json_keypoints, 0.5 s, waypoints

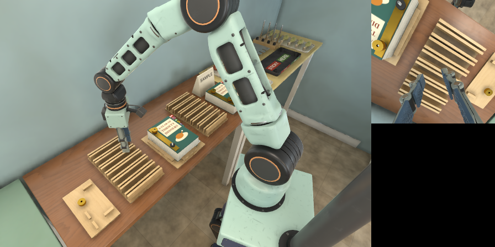R 507 -47 127, 0 0 -100, -42 91 0, 41. Base. Camera 122 378 744, 24 -68 -69, -93 -36 2
{"arm": {"points": [507.0, -47.1, 247.3, 519.8, -74.8, 127.4, 494.1, -19.6, 127.3]}, "base": [0.0, 0.0, 0.000]}

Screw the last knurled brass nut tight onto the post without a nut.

{"arm": {"points": [542.6, 69.1, 209.8, 568.9, 53.2, 89.9, 517.1, 85.2, 89.7]}, "base": [0.0, -0.1, 0.000]}
